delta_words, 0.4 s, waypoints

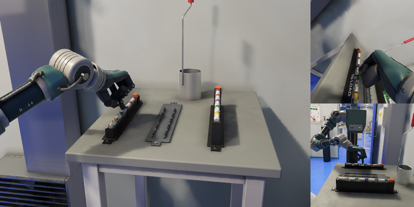R -95 289 815, 41 87 25, 18 -35 92, 0, tips 21 44 81, 17 47 124, 6 44 75, -10 40 66, -22 38 60. Base. Camera 1214, -1 33 94, 100 3 0

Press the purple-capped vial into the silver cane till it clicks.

R left 1 down 2 away 1 tipnear 1 tipleft 1t500500500i500501501m500500500r500500500l500500501 B500500501
